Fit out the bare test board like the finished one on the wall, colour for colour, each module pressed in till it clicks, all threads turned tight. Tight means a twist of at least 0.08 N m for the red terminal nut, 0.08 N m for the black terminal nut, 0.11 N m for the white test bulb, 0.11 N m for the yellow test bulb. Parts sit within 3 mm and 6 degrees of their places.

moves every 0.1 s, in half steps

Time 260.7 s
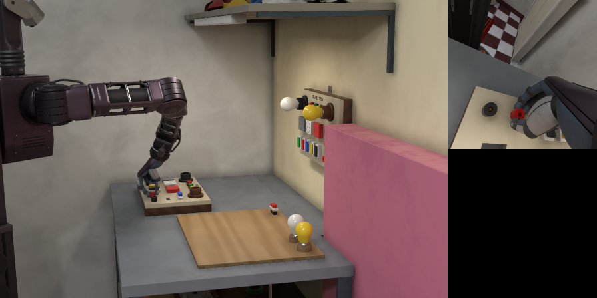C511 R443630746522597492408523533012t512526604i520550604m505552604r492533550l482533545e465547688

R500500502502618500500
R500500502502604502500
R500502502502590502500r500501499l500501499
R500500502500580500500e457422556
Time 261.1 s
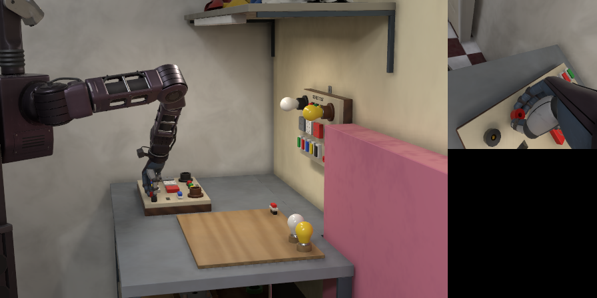C511 R443630746511597481453522585012t512526604i520550605m505551604r492534548l482534544e466539686

R502500500500568500500e460442550
R500500500500556500500e483482523
R500500498500550500500t505520493r500501499l500501499e507520495
R502500500502550500500e521542477
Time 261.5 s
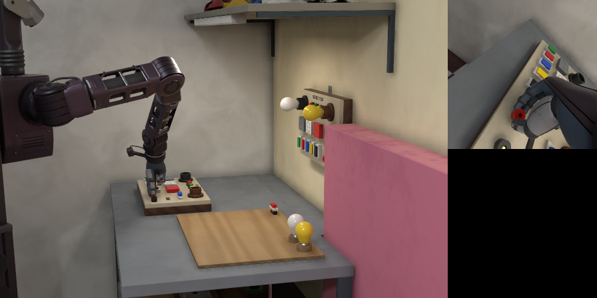C511 R443630746502597477490523597012t511526604i520550605m505552604r492535547l482535543e464534689

R502502500502564500500e526568468
R504502499500588500500e521582473
R506500497500610500500
R506500497502618500500
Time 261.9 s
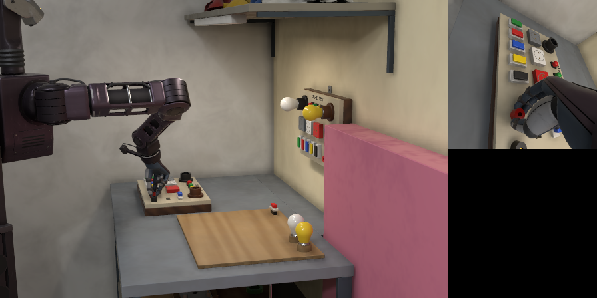C511 R443630746488597481551523583012t512527604i520550605m505552604r492535547l482535542e469548681

R504502497502620498500t505519493m500491496r499501500e480522545
R503502495500618500500
R501502496498620500500
R501502494498620500500
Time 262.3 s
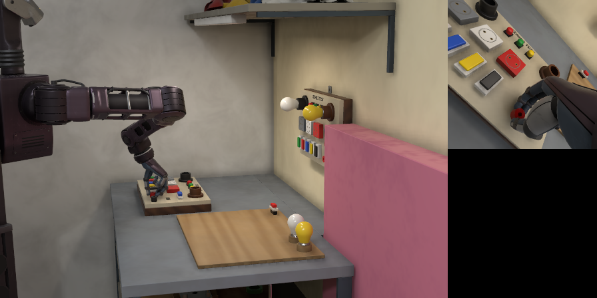C511 R443630746477597497596523516012t512527604i520550605m505552604r491536547l482535542e465553688

R501502494500618500500
R501500494500618500500
R499500494500596500500
R501500496500552500500
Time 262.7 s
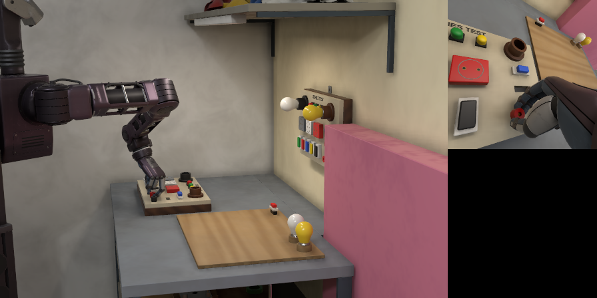C511 R443630746481597513582523448012t513527604i520550605m505552604r491536547l481535542e459549698

R501500496500518500500
Re467460539
Rt504516495i499494498m499492497
R502500498500496500500t502509497i499497499m499496498
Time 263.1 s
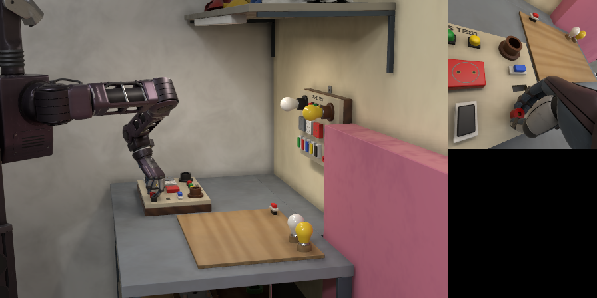C511 R443630746482597513581523445012t513526604i520551605m505551604r491536547l481535542e459548699

R502500498500492500500t500501500i500499500m500499500
R502502498500482500500t500498500i500502500m501502500
R502502498500464500500t500497500i500504500m501505500
R502502500500440500500t500494500i500507500m500508501r500500501l500500501e477448525
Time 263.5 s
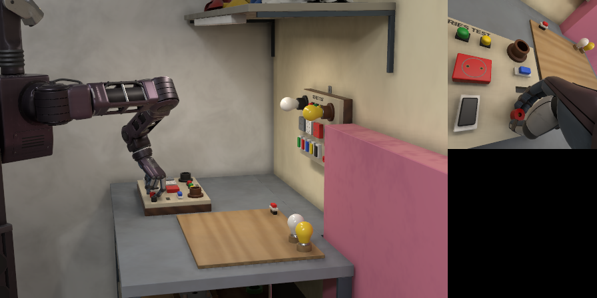C511 R443630746479597509589523461019t513523604i520554605m506555604r491536547l481535542e459548698

R502500502500416500500t500494500i500507500m500505501r500498503l500499503
R502498502500398500500t500496500m500503501r500498505l501498505
R500502500500392500500t500499500r500499503l500499503e522506471
R500502500500392500500m500501500l501499504e536530451
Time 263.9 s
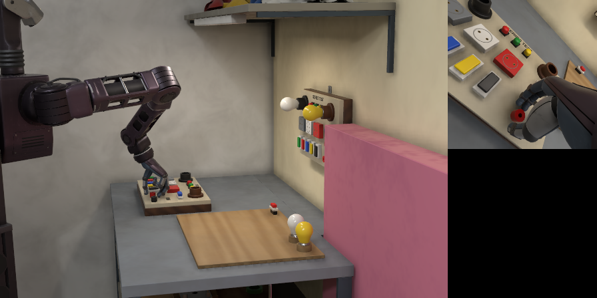C511 R443630746479597493593522530028t513518604i520560605m506559605r491534551l481534547e461540696

R498502500500390500500r500500502l501499503
R498502500502390500500e523522461
R498500500502392500500e519514463
R498502498500392500500r500500502l500500501e511510476
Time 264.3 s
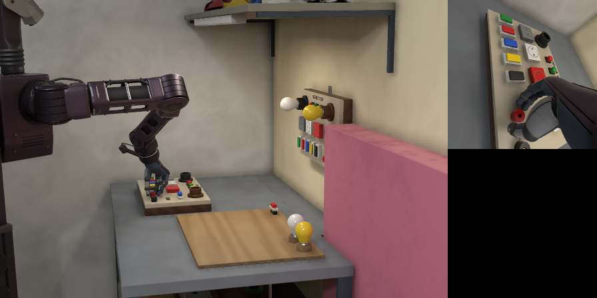C511 R443630746490597480545522587028t513519604i520560605m506560605r491534553l482533550e467545684

R498502498500394500500e506506485
R498500498500398500500
R495500497500404500500r500500501
R498500498502408498500e494498515
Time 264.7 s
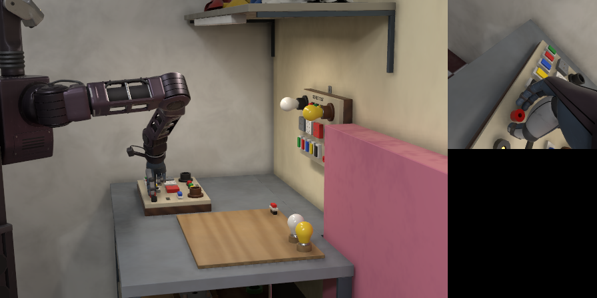C511 R443630747505597478477523595028t513519604i520560605m506560605r491534555l482533550e468544681

R498502498502408498500
R497502494500408500500
R497502492498400500500e495562509
R499502492500394500500e489558522
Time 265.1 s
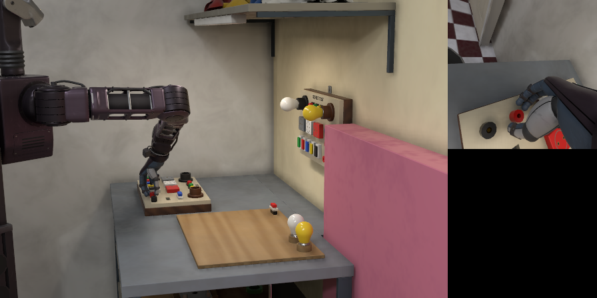C511 R442630746518597486423523559028t513519604i520560605m506560605r491534555l482533550e469552680

R499502492500390500500e481538537
R499500494500390500500e474516550
R499502494500390498500e470504561
R501502494500390498500e466492565
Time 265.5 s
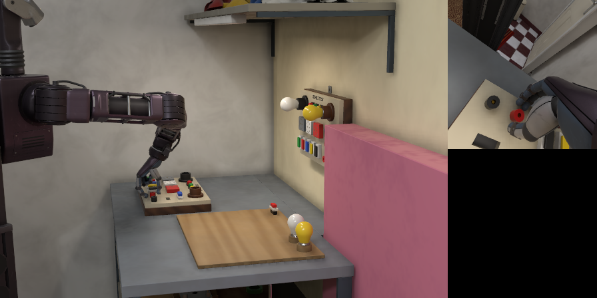C511 R442630746523597503403523488028t513519604i520560605m506560605r491534555l482533550e466557687

R501500494500388500500e461468572
R501496494500388500500e457450572
R503494494502390498500e458450564
R505496493500390498500e461466554
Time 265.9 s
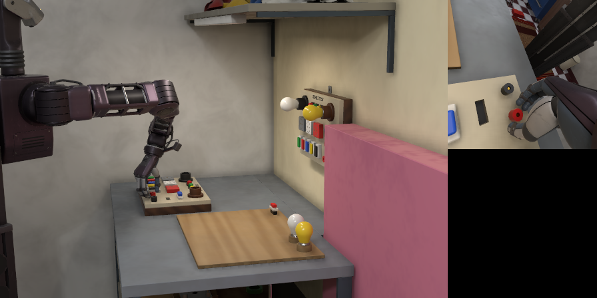C511 R443629746514597519441523423028t513519604i520560605m506560605r491534555l482533550e459550698

R505500493500414500500
R503500495500456500500
R502500498500488500500
hold
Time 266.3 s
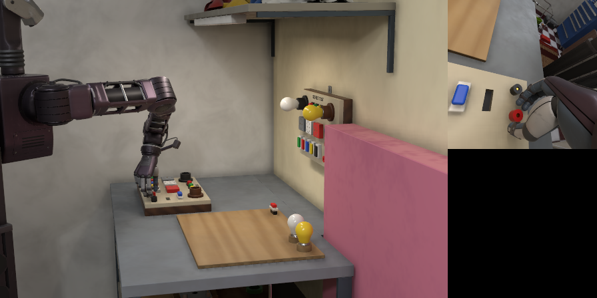C511 R443628746508597521466523409028t513519604i520560605m506560605r491534555l482533550e457548701

hold
R499506496500504500500t500512500i500489500m500489500
R497510496500508500500
R500508498500508500500t500507500i500494500m500495500
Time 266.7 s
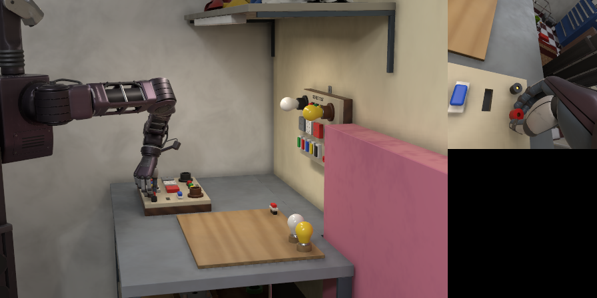C511 R443629746509597521463523410014t513525605i520551605m506551605r491534555l482533550e457548701

R499504496500512500500t500504498i499502499m500501499r500500499l500500499
R499502496500528500500t501512495i499498498m499499497r500500498l500500498
R497504496500548502500t502519492i498494497m499494496l501500498e497500505
R497502496500578502500r500500498l501501498
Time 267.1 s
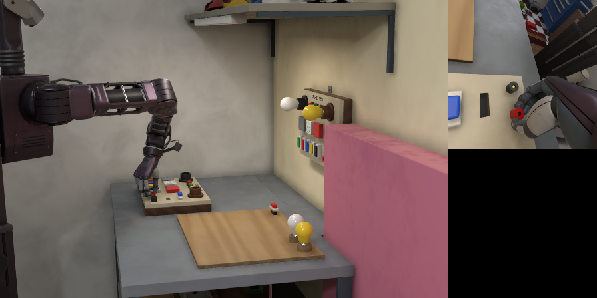C511 R443630746513597518442522422012t511527604i519552604m505551603r491534553l482533548e458549701

R495502497500604500500t504519493i499493498m500494498r500500498l501501498
R496502499500618500500t504518494r500500498e517496477
R496502499500620500500r500500498l500500498
R498502500500620500500t504519493r500500498l500500498e523492465
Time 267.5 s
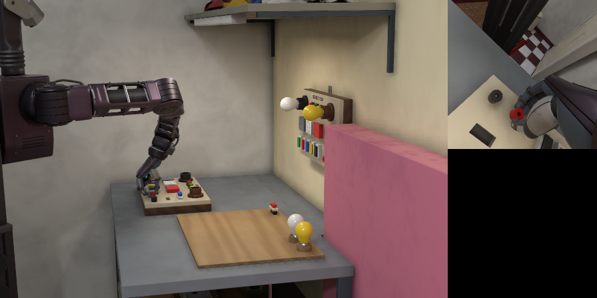C511 R443630746523597502403523489012t511526604i520551604m505550603r491534551l482534546e462548694

R498502500500620502500
R500502500502616502500r500501498l500500498e516484470
R500502500502614500500e511476476
R500500500500602502500
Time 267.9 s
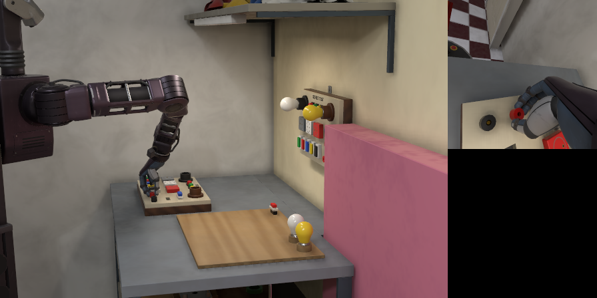C511 R443630746518597486426523563012t511526604i520551604m505551603r492535549l482534544e467546685

R498502500500588502500r500501498l500501499
R498502498500578502500
R500500498500570500500e464438549
R498502498500566500500e474462534
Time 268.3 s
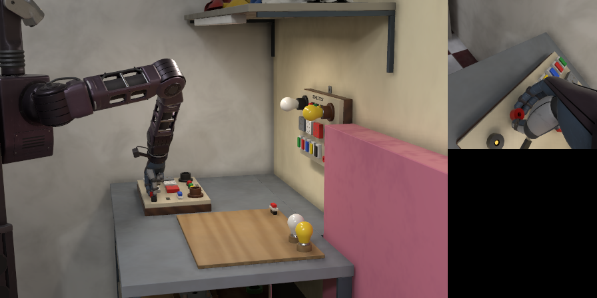C511 R443630746508597478469523592012t510526604i519551604m505551604r492536547l482535543e464535688

R498502498500564500500e499506504
R498502498500564502500t507519493r500501499e521546475
R500502498500582502500e527582464
R502502498500604500500
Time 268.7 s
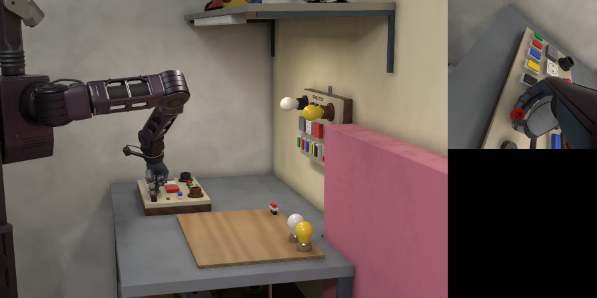C511 R443630746495597477519523595012t511527604i520551604m505551604r492536547l482535543e468542683

R502500498502618500500
R502502498502622500500
R502502498502620500500e476524550
R500502498500620500500e464488574
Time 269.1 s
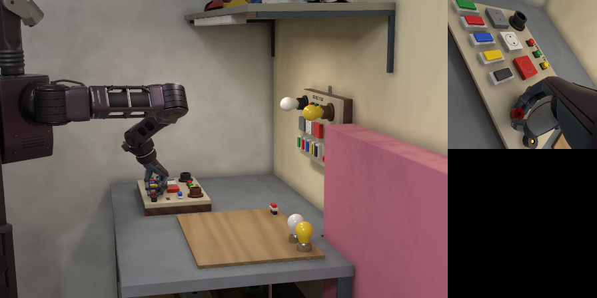C511 R443630746480597489584523548012t512527604i520551604m505551604r492536547l482535543e467551685

R499502496500620500500
R499502496500620500500
R501502496500618500500
R501502496500616500500
